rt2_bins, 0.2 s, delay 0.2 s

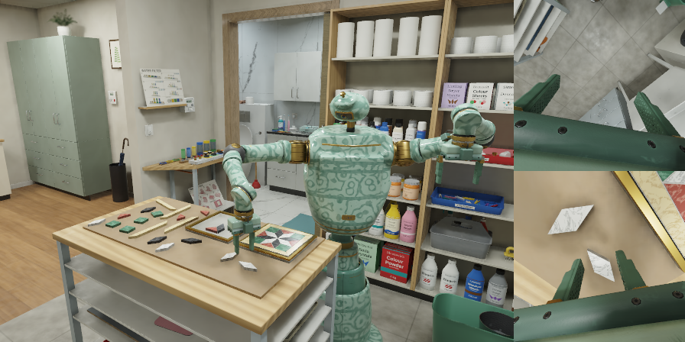R 503 -435 951, -1 0 -100, -51 86 0, 48. L 482 286 1218, 0 1 -100, 0 100 1, 110. Base. Camera 1677 -300 1555, -96 -7 -26, -7 100 0

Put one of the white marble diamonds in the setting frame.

0 133 130 126 128 128 130 144 128 128 128 128 128 128 0 128 128 128
